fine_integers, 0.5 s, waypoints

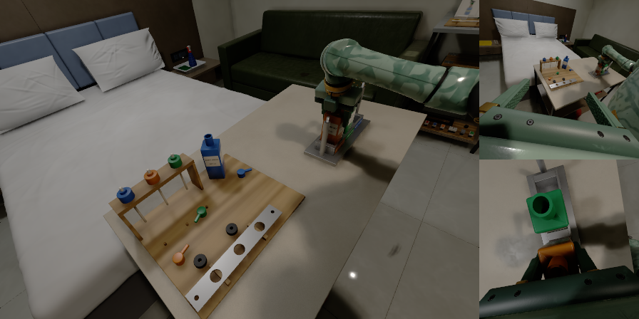R 31 -661 116, -21 -19 -96, -64 77 -1, 52. L 395 108 425, 14 -93 -35, -99 -13 -6, 110. Base. Camera 350 -117 509, -1 -74 -67, -99 12 -12
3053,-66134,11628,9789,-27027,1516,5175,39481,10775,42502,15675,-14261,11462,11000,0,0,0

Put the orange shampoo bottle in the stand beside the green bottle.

3053,-66134,10828,10014,-26994,1505,4575,39535,10791,42469,15673,-14261,11465,11000,4,5,1
